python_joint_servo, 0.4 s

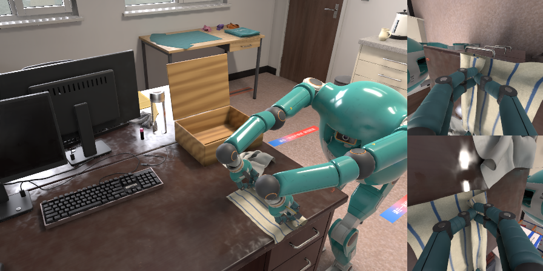R joints 124 15 -130 12 155 -115 -162, 567 -82 37, -58 -1 -82, -82 -2 58, 0, tips 0 -6 145, 12 5 146, -12 4 146. L joints 120 28 -90 27 -61 115 27, 569 121 35, -58 0 -82, 82 1 -58, 0, tips 0 6 145, 12 -4 146, -12 -4 146. Torso joints 323. Base. Camera 1247 599 810, -48 -72 -51, -83 55 1
right.servo_j([2.168, 0.270, -2.267, 0.204, 2.699, -2.013, -2.820])
right.gripper.move(0.000)
right.move_thumb(0.000, -0.006, 0.145)
right.move_index(0.012, 0.005, 0.146)
right.move_middle(-0.012, 0.004, 0.146)
left.servo_j([2.087, 0.492, -1.579, 0.480, -1.062, 2.005, 0.479])
left.gripper.move(0.000)
left.move_thumb(0.000, 0.006, 0.145)
left.move_index(0.012, -0.004, 0.146)
left.move_middle(-0.012, -0.004, 0.146)
torso.move(0.323)
base.move(0.000, 0.000, 0.000)

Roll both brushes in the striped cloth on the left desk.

right.servo_j([2.163, 0.265, -2.267, 0.189, 2.697, -2.021, -2.823])
right.gripper.move(0.024)
right.move_thumb(0.000, -0.022, 0.146)
right.move_index(0.012, 0.020, 0.147)
right.move_middle(-0.012, 0.020, 0.147)
left.gripper.move(0.024)
left.move_thumb(0.000, 0.022, 0.145)
left.move_index(0.012, -0.021, 0.146)
left.move_middle(-0.012, -0.020, 0.146)
